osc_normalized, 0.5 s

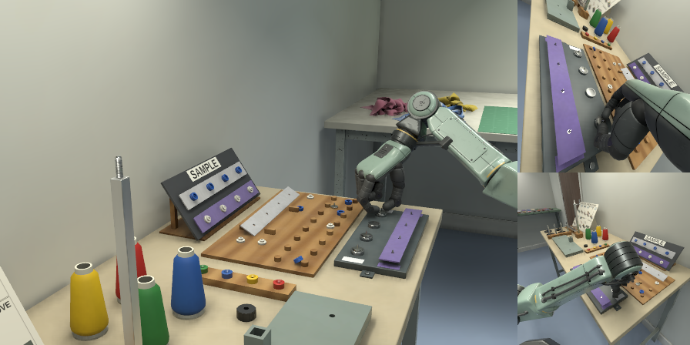R 567 -153 821, 1 -1 -100, 71 70 0, 4, tips 22 38 129, 25 69 131, 8 52 82, -13 49 73. Camera 345 1061 1272, 38 -88 -28, -92 -39 -1

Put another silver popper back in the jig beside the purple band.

[0.000, -0.001, -0.004, 0.000, 0.000, 0.000, 0.91, -0.002, -0.026, 0.010, -0.003, 0.023, 0.008, 0.000, 0.000, 0.000, 0.000, 0.000, 0.000]
